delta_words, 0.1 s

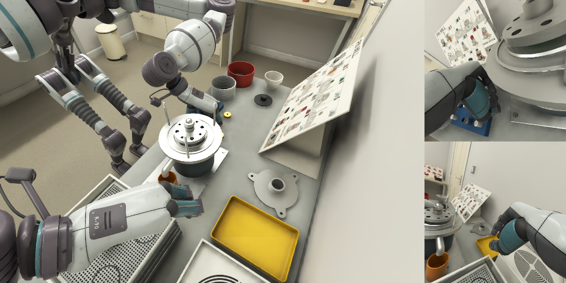R -62 360 135, 36 87 32, 89 -43 16, 15, tips 21 40 153, 30 76 154, 6 75 154. L -18 521 491, 9 100 -1, -99 9 7, 0, tips 24 -44 133, 27 -69 135, 9 -55 83. Base. Camera 540, 0 77 63, 100 -1 0

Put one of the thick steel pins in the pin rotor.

R right 0t500500500i500500500m500500500 L up 5t500498499i500502499m500500500 B500500500
